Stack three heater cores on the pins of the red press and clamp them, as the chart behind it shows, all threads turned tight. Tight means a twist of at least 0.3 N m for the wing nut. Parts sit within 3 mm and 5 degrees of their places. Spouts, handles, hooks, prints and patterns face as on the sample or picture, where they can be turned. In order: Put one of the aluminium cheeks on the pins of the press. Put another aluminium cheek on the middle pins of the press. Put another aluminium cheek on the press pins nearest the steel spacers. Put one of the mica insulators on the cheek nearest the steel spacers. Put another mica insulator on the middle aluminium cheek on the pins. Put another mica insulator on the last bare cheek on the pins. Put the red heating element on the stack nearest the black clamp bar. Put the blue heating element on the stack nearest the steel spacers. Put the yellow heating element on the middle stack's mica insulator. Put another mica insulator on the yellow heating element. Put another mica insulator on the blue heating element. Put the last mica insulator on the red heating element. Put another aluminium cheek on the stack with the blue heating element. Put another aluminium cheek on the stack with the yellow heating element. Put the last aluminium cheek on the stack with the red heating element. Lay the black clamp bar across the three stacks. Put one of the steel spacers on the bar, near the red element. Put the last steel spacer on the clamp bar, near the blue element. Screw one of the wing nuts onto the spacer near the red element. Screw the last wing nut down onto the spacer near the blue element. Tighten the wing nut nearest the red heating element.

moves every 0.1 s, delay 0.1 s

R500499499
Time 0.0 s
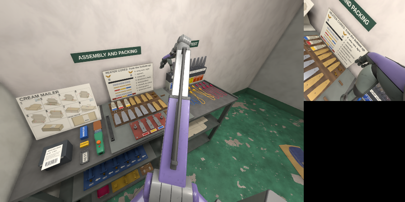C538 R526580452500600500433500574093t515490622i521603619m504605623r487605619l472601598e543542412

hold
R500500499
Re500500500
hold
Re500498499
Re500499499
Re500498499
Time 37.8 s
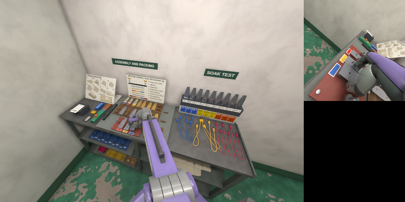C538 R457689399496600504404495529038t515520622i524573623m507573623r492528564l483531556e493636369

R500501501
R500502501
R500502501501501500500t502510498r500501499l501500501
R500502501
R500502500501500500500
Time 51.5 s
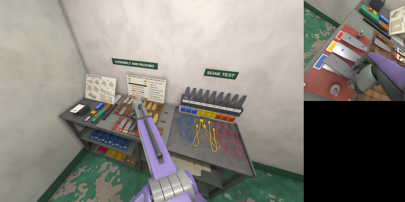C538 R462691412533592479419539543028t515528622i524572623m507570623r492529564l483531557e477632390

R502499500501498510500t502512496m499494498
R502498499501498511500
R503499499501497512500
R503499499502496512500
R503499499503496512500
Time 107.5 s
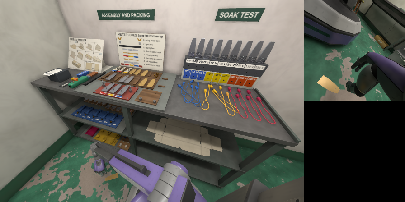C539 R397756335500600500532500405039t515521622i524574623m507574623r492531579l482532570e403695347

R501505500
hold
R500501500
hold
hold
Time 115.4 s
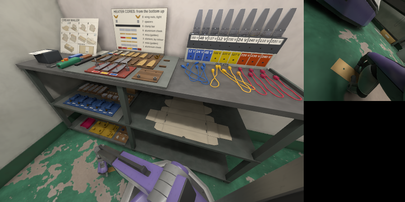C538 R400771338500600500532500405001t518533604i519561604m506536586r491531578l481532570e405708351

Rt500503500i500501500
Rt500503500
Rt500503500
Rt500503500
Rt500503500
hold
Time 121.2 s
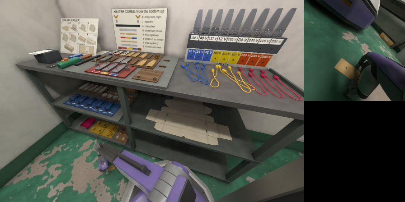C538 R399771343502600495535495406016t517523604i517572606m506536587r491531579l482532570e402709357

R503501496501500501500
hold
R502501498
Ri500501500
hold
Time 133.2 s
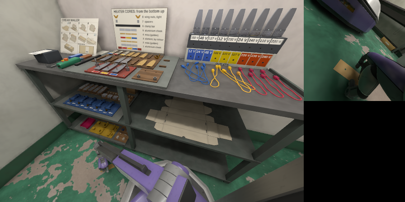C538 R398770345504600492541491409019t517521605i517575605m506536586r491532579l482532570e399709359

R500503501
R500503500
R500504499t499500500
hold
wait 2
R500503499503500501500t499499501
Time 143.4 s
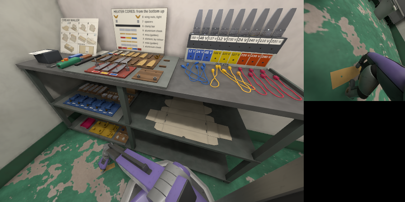C538 R398765346497597523453519414020t517521605i517575605m506536587r491532578l482532570e426697347

R501497500508519500500
R500497500508519499500
R499497500508520499500
R500498500508520499500
R500499499507520499500
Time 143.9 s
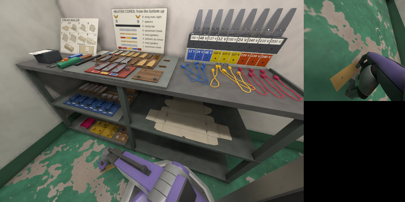C538 R399764347507593535428529437020t517521605i517575605m506536587r491532578l482532570e429694337

R500499500507519498500
R500499500507520498500
R500499500507520498500
R500499499506520499500
R500500500506520499500
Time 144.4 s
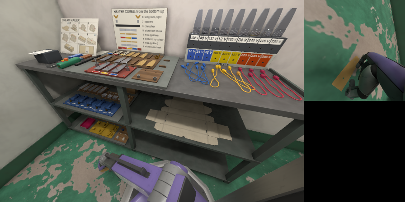C538 R399764347523588541413538467020t517521605i517575605m506536587r491532578l482532570e428694328

R500500500506521500500
R500501500506521500500
R500501499505521501500
R500501500505521501500
R500501500506520502500
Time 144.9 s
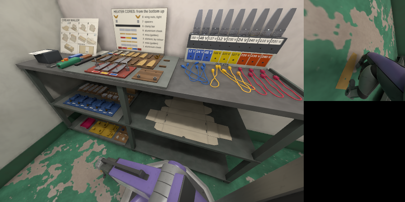C538 R400764347537584539408540502020t517521605i517575605m506536587r491532578l482532570e425695321

R500501500507520502500
R501501500507520503500
R500502500507520504500
R500502500508520504500
R500502499508519504500
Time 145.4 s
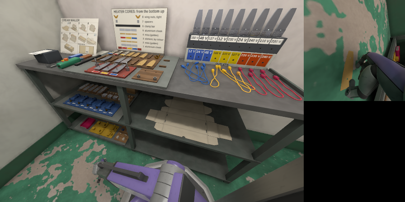C538 R400765347546582533413534536020t517521605i517575605m506536587r491532578l482532570e421698316

R501502499509519504500
R500503499510518504500
R500503500511518504500
R500502500511518504500
R500502500511518503500
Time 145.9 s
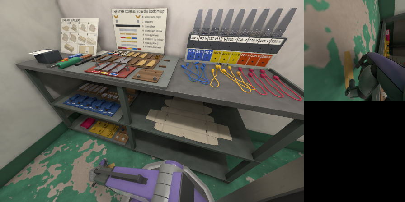C538 R401767347551580531429518568020t517521605i517575605m506536587r491532578l482532570e415704308

R500502499511517503500
R500502499510516502500
R500502499509513501500
R500502500507510500500
R500501500505507500500
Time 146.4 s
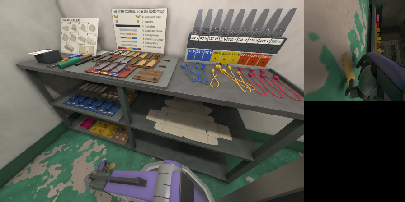C538 R401768346556577530449503586020t517521605i517575605m506536587r491532578l482532570e408711304

hold
R500499500
R500499500500500500500
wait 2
R500501500503502502500
R500502500506504503500
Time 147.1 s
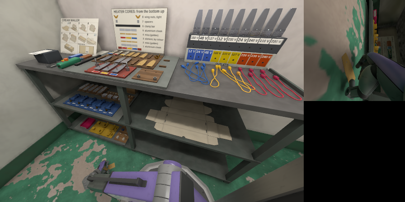C538 R401768346557576530453500589020t517521605i517575605m506536587r491532578l482532570e407711303

R499503500505504503500
R499503500
R500503500
R500502500
R500501500
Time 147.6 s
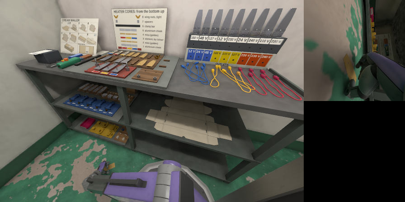C538 R401769346556577532457494590020t517521605i517575605m506536587r491532578l482532570e406714302

hold
hold
R500500500496500498500
R500500500492500496500
R500500500493500497500
hold
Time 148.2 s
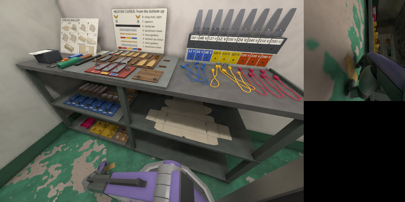C538 R401770346558577528457499590020t516521605i517575605m506536587r491532578l482532570e405714303

hold
R500501500501500500500
R500501500502500501500i500499500
hold
hold
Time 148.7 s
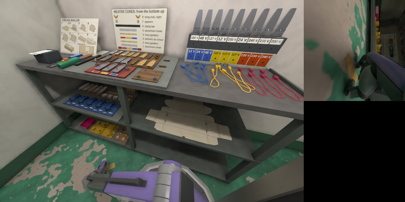C538 R401770346559576527457501590020t516521605i517575605m506536587r491532578l482532570e405713304

R500501500
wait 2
Rt501503499i501496500
Rt501505499i501495500
hold
Rt501503500i501495500
Rt500502500i501495500
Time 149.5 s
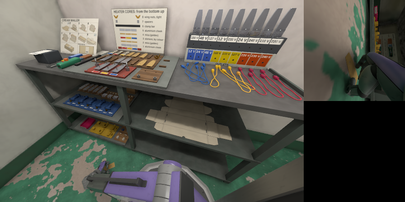C538 R401770346558577528457500590015t517526604i517574606m506536587r491532578l482532570e405714304

Rt500500501i501497499
Rt500499500m500499498r500499498l501500499
Rm500499497r500499497l501500498
Rm500499496r500499496l501499497
Rm500499497r500499496
Rm500499498
Rl501500499
Rm500500499
hold
hold
Rr500500499
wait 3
R501500499
hold
hold
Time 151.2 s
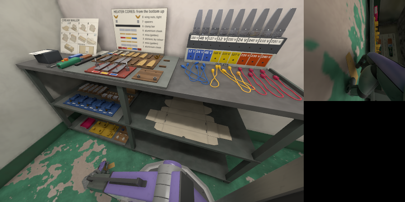C538 R401770346558577527457500590014t517526604i517573605m506535581r492530574l482531566e405714304

R500499500
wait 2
R500499500i500498500
hold
R500498500
Rt500502499
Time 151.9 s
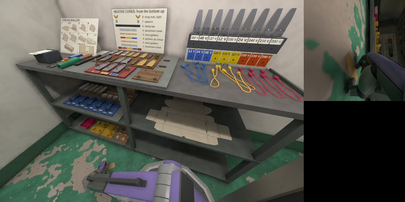C538 R401770346558577527457500590013t517525604i517571605m506535581r492530574l482531566e405713304

R500498500
hold
Ri500498499
hold
Rt500501500
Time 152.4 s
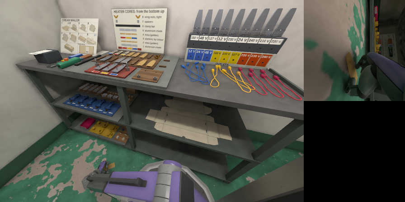C538 R401770346558577527457500590013t517525604i517572605m506535581r492530574l482531566e405713304

hold
R500499500
hold
R500498500
R500497500
R500496500
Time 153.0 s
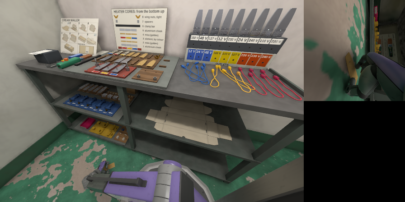C538 R401769346558577527457500590013t517525604i517571605m506535581r492530574l482531566e405713304

R500496500
R500496500
R500496500
R500497500
R500497500
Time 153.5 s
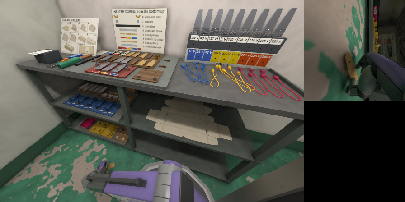C538 R401768346558577527457500590013t517525604i517571605m506535581r492530574l482531566e405711304

hold
R500498500
hold
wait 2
R500497500
R500493500e500494500
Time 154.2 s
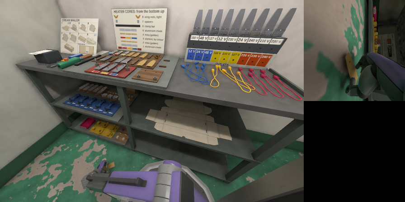C538 R401767346558577527457500590013t517525604i517571605m506535581r492530574l482531566e405711304

R500486500e500487500
R500479500e500480500
R500472500e500473499
R500472500e500473500
R500473500e500474499
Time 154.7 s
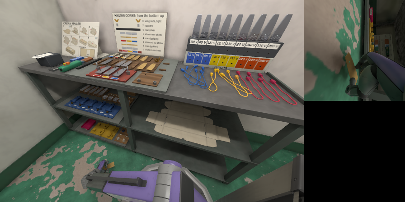C538 R403758347558577527457500590013t517525604i517571605m506535581r492530574l482531566e408701305

R500475500e500476500
R500476500e500477500
R500478500e500479499
R500477500e500478500
R500475500e500476500
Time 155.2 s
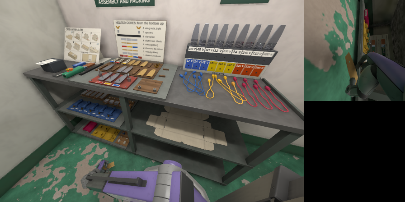C538 R401762348558577527457500590013t517525604i517571605m506535581r492530574l482531566e406707305

R500475500e500476500
R500477500e499477500
R500477500e500478500
R500478500e500479499
R500483500e499483499
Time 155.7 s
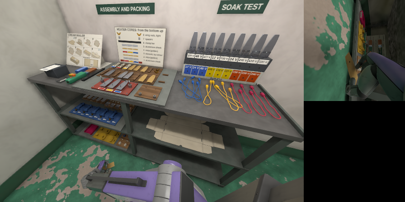C539 R400766343558577527457500590013t517525604i517571605m506535581r492530574l482531566e404711300

R500490500
hold
hold
hold
hold
hold
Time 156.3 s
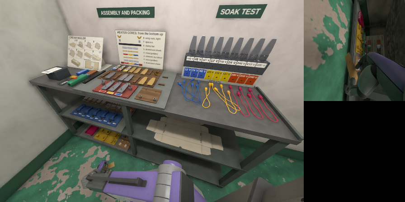C538 R407762345558577528456500590013t517525604i517571605m506535581r492530574l482531566e412706303

R500497500e500498500
R500494500e500495500
R501490500e500490500
R501486500e500487500
R500483500e500484500
R500480500e500481499
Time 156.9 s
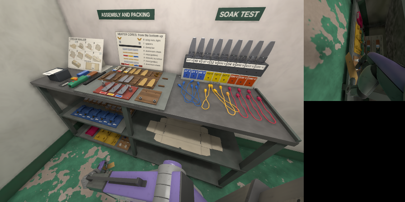C538 R400765345558577528457500590013t517525604i517571605m506535581r492530574l482531566e405709302

R500475500e500476499
R500474500e500475500
R500474500e500475500
R500474500e500475500
R500474500e500475501
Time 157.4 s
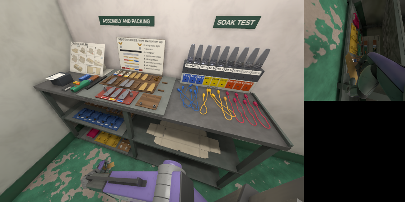C538 R404759347558577528457500590013t517525604i517571605m506535581r492530574l482531566e409703304

R500475501e500476500
R500475500e500476500
R501475500e500476499
R501478500e500479499
R500485500e500485500
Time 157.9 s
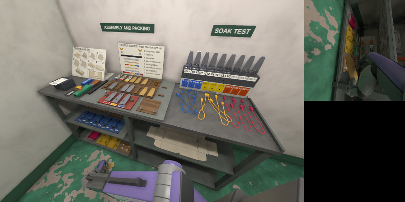C538 R404757345558577528457500590013t517525604i517571605m506535581r492530574l482531566e409701302

R500483500e499483500
R500478500e499478499
R500474500e500475500
R500474500e500475500
R501473500e500474499
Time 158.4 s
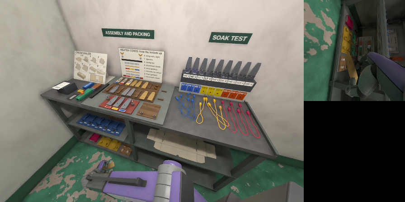C539 R403763351558577527457500590013t517525604i517571605m506535581r492530574l482531566e408708309

R501476500e500477500
R500484501e500485500
R500485501e499485500
R500479500e500480499
R501475500e500476499
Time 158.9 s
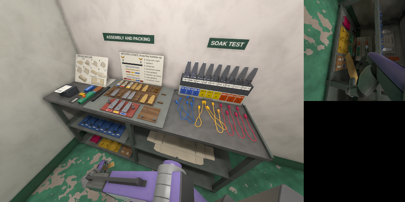C538 R403756347558577528457500590013t517525604i517571605m506535581r492530574l482531566e408701304

R501478500e500478499
R500479500e500480500
R500476500e499477499
R500477500e500478500
R501478500e500479499
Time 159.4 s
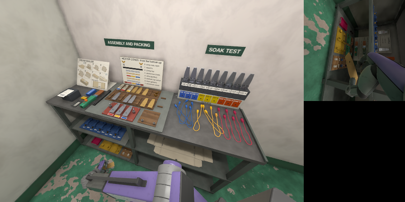C539 R403763345558577527457500590013t517525604i517571605m506535581r492530574l482531566e408708303

R501480500e500481499
R500483500e500484499
R500480500e499481500
R500483500
Re500491500
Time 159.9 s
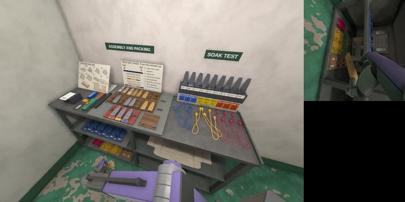C538 R404758344558577527457500591013t517525604i517571605m506535581r492530574l482531566e409702302

R501493501e499493500
R501491501e500491500
R501484500e500484499
R500477500e499478499
R500477500e500478500
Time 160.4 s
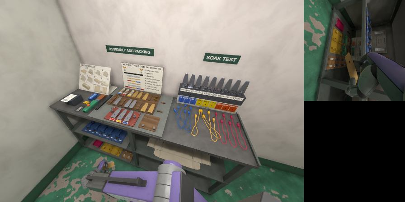C538 R403762350558577528457500590013t517525604i517571605m506535581r492530574l482531566e408705307

R500478500e500479499
R501476500e500477499
R501476500e500477499
R501480500e500481499
R500485500e499485500
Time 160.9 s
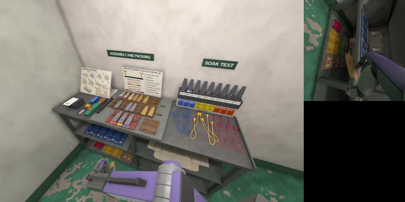C539 R404765343558577528456500590013t517525604i517571605m506535581r492530574l482531566e409709301

R500483500e499483499
R500477500e499478499
R501476500e500477499
R501480501e500480500
R501481501e499482500
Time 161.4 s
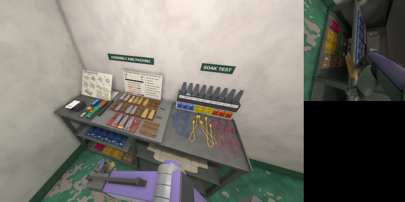C539 R403765338558577528457500590013t517525604i517571605m506535581r492530574l482531566e408709296

Re499488499
R500492500e499492499
R500490500e499490500
R500488500e499488500
R501490500e499490499
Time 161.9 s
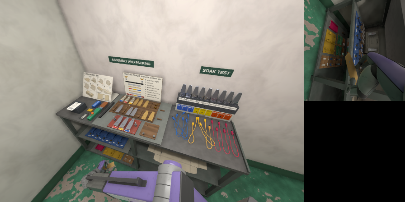C538 R403763345558577527457500590013t517525604i517571605m506535581r492530574l482531566e408707302

R501494500e500494500
hold
hold
hold
hold
R501496500
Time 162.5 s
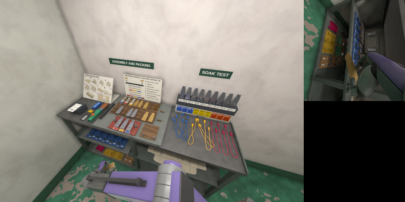C538 R403764343558577527458500591013t517525604i517571605m506535581r492530574l482531566e407708300

R501494500
R501489500
R500484501
R500477501
R500471501
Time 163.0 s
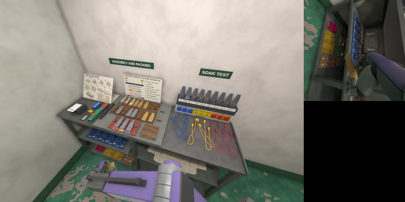C538 R403760343558577527458500591013t517525604i517571605m506535581r492530574l482531566e407703300

R501465500
R501459501
R501454501
R501451502
R502450501
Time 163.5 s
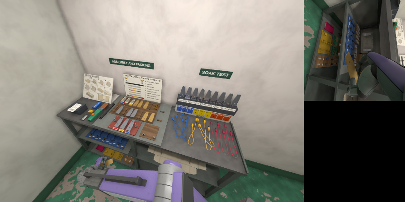C538 R402741343558577526458500591013t517525604i517571605m506535581r492530574l482531566e409685300

R502449501
R501449501
R501449502
R501449502
R502450502
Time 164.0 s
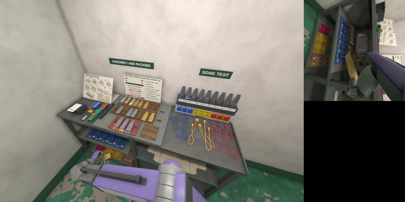C538 R403719344558577526458500591013t517525604i517571605m506535581r492530574l482531566e410668300

R502449502
R502450503
R502449505
R503450508
R505453515
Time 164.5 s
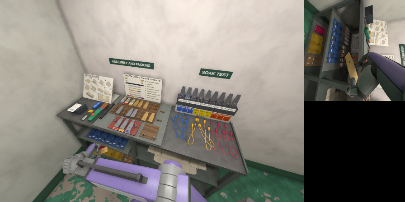C538 R403693345558577526458500591013t517525604i517571605m506535581r492530574l482531566e412644301

R507458523
R509466532501499499500
R511475540501498499500
R513484545
R514491547500498500500
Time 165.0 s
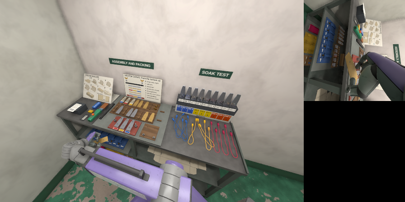C538 R407676359558576527457500590013t517525604i517571605m506535581r492530574l482531566e416632314

R514496548500497500500
R515499548501496500500
R516500548501496500500
R517500547501495500500
R517500547500495500500
